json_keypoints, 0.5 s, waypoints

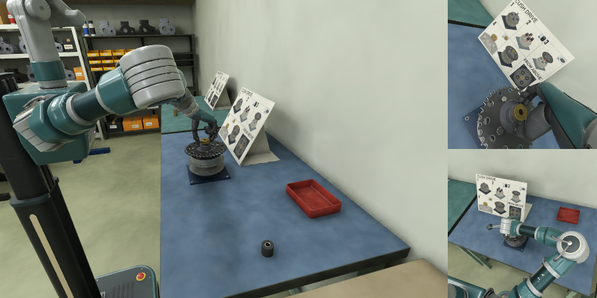R 494 -3 148, 0 1 -100, 95 31 0, 44, tips 15 17 124, 24 76 125, 7 76 125, -10 41 64, -21 39 60. Base. Camera 310 -816 480, 28 87 -41, 95 -32 -3
{"arm": {"points": [493.5, -3.5, 268.3, 463.5, -12.4, 148.2, 523.8, 7.4, 148.4], "thumb": [14.6, 17.2, 124.0], "index": [23.9, 75.9, 125.3], "middle": [6.8, 75.5, 124.9], "ring": [-9.6, 40.6, 64.0], "little": [-21.4, 39.2, 59.6]}, "base": [0.0, 0.0, 0.000]}

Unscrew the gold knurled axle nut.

{"arm": {"points": [493.8, -2.5, 268.2, 471.9, 21.5, 148.3, 516.7, -24.5, 148.1], "thumb": [14.7, 16.9, 124.2], "index": [23.9, 76.0, 125.3], "middle": [6.8, 76.0, 124.8], "ring": [-9.6, 40.6, 66.4], "little": [-21.3, 39.3, 59.3]}, "base": [-0.4, -0.3, -0.001]}
